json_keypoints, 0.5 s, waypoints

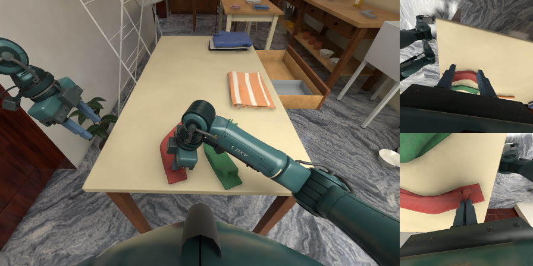R 413 73 190, 5 34 -94, -99 -13 -10, 3. L 457 297 306, 10 -32 -94, 99 -1 11, 49. Base. Head 0 46. Camera 110 0 638, 70 0 -72, 0 -100 0
{"right": {"points": [406.5, 32.0, 302.6, 423.9, 74.0, 191.0, 401.5, 71.1, 188.7]}, "left": {"points": [445.2, 335.7, 419.4, 491.3, 296.7, 310.1, 422.6, 297.4, 302.7]}, "base": [0.0, 0.0, 0.000], "head": [0.001, 0.800]}

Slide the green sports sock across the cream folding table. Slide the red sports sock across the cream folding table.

{"right": {"points": [410.6, 32.8, 298.5, 422.5, 74.9, 186.2, 401.7, 71.9, 184.9]}, "left": {"points": [445.2, 335.3, 419.0, 491.3, 296.3, 309.7, 422.5, 297.1, 302.3]}, "base": [-0.1, -0.2, 0.000], "head": [0.003, 0.799]}
